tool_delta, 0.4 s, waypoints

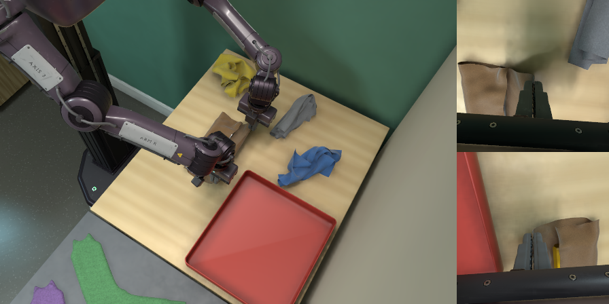R -16 1106 519, -6 100 4, -84 -8 53, 2. L 102 1105 708, -6 100 4, 84 7 -53, 2. Base. Camera 1957, 2 88 48, 100 -2 0

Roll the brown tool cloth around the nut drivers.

R501503497499501500502 L501498496502500500498 B500500500
